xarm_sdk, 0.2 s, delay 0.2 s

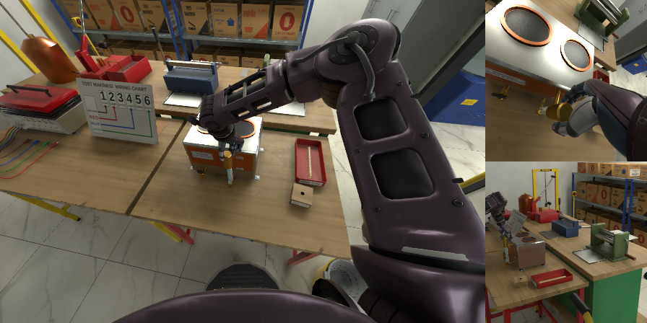R 482 44 229, -25 16 -95, 79 -53 -30, 38, tips 13 15 104, 19 65 105, 5 65 105, -9 35 47, -18 35 43. Base. Camera 126 -2 651, 61 -1 -79, -2 -100 0
arm.set_servo_cartesian([482.2, 43.8, 228.8, -162.5, 0.3, 56.4])
arm.set_gripper_position(396)
arm.move_thumb(12.7, 14.7, 104.4)
arm.move_index(19.4, 64.9, 105.4)
arm.move_middle(5.4, 64.8, 105.1)
arm.move_ring(-8.5, 34.9, 47.4)
arm.move_little(-18.2, 34.6, 43.2)
base.move(0.0, 0.0, 0.0)

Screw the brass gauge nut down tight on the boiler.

arm.set_servo_cartesian([482.7, 44.7, 228.0, -162.5, 0.3, 113.0])
arm.set_gripper_position(420)
arm.move_thumb(12.4, 12.9, 104.4)
arm.move_index(19.3, 65.5, 105.4)
arm.move_middle(5.4, 65.3, 105.0)
arm.move_ring(-8.5, 33.6, 54.5)
arm.move_little(-18.4, 33.6, 47.0)
